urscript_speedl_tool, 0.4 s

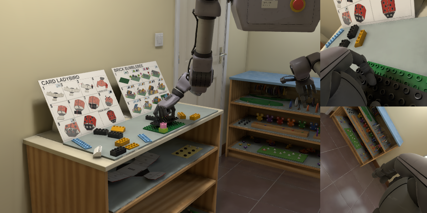R 684 390 1624, 32 95 0, 32 -11 94, 96, tips 15 -12 123, 26 105 124, 5 106 125, -16 106 122, -40 102 103. L 30 515 1702, 0 100 2, 94 -1 33, 15, tips 15 -25 108, 23 -66 109, 5 -44 63, -12 -43 56, -28 -40 51. Base. Camera 1361, 0 25 97, 100 -1 0

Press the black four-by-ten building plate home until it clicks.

speedl(in_tool([0.000, 0.000, 0.000, 0.00, 0.00, 0.00]), a=5) # right
rq_move(0) # right
set_thumb([0.000, 0.000, 0.000]) # right
set_index([0.000, 0.000, 0.000]) # right
set_middle([0.000, 0.000, 0.000]) # right
set_ring([0.000, 0.000, 0.000]) # right
set_little([0.000, 0.000, 0.000]) # right
speedl(in_tool([-0.002, 0.000, -0.005, 0.01, -0.04, -0.11]), a=5) # left
rq_move(255) # left
set_thumb([0.002, -0.016, -0.002]) # left
set_index([-0.002, 0.017, -0.005]) # left
set_middle([0.000, 0.002, 0.006]) # left
set_ring([0.001, 0.003, 0.006]) # left
set_little([0.000, 0.003, 0.006]) # left
set_base([0.000, 0.000, 0.000])
